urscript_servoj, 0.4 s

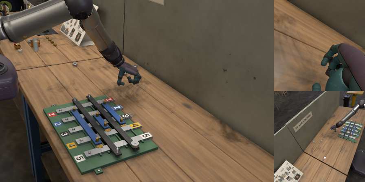R joints 26 67 45 90 68 -41 -84, 659 29 62, 0 0 -100, 97 -25 0, 25, tips 16 19 106, 17 74 108, 6 44 74, -10 40 66, -21 39 59. Torso joints 768. Base. Camera -12 -1109 702, 48 75 -45, 86 -51 5
servoj([0.4505, 1.1771, 0.7928, 1.5732, 1.1948, -0.7071, -1.4676])
rq_move(190)
set_thumb([0.016, 0.019, 0.106])
set_index([0.017, 0.074, 0.108])
set_middle([0.006, 0.044, 0.074])
set_ring([-0.010, 0.040, 0.066])
set_little([-0.021, 0.039, 0.059])
set_torso([0.768])
set_base([0.000, 0.000, 0.0000])

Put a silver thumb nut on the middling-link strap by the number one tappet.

servoj([0.2326, 1.2985, 0.8453, 1.2799, 1.3559, -0.6683, -1.8150])
set_base([0.000, 0.000, -0.0001])
